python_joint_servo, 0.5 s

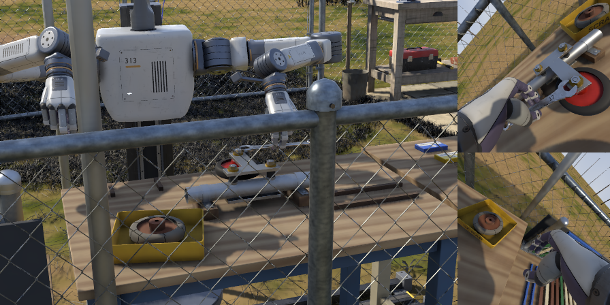R joints 99 47 -80 101 -111 82 -127, 609 -205 223, 0 0 -100, 100 0 0, 45, tips 15 17 124, 24 76 126, 6 77 125, -10 40 66, -21 39 59. L joints 115 82 -112 133 63 -69 59, 457 319 119, 0 0 -100, -100 -6 0, 13, tips 14 -33 125, 24 -60 126, 6 -61 125, -11 -43 56, -22 -42 51. Torso joints 594. Base. Camera 2090 -86 651, -94 16 -31, 17 98 -2
right.servo_j([1.722, 0.828, -1.404, 1.761, -1.937, 1.437, -2.208])
right.gripper.move(0.045)
right.move_thumb(0.015, 0.017, 0.124)
right.move_index(0.024, 0.076, 0.126)
right.move_middle(0.006, 0.077, 0.125)
right.move_ring(-0.010, 0.040, 0.066)
right.move_little(-0.021, 0.039, 0.059)
left.servo_j([2.001, 1.438, -1.953, 2.322, 1.097, -1.201, 1.035])
left.gripper.move(0.013)
left.move_thumb(0.014, -0.033, 0.125)
left.move_index(0.024, -0.060, 0.126)
left.move_middle(0.006, -0.061, 0.125)
left.move_ring(-0.011, -0.043, 0.056)
left.move_little(-0.022, -0.042, 0.051)
torso.move(0.594)
base.move(0.000, 0.000, 0.000)

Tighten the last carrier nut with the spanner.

right.move_ring(-0.010, 0.040, 0.065)
right.move_little(-0.021, 0.039, 0.058)
left.servo_j([1.986, 1.391, -1.949, 2.347, 1.057, -1.256, 1.178])
left.gripper.move(0.000)
left.move_thumb(0.016, -0.047, 0.120)
left.move_index(0.024, -0.054, 0.123)
left.move_middle(0.005, -0.055, 0.122)
left.move_little(-0.021, -0.041, 0.052)
base.move(0.000, 0.000, -0.001)
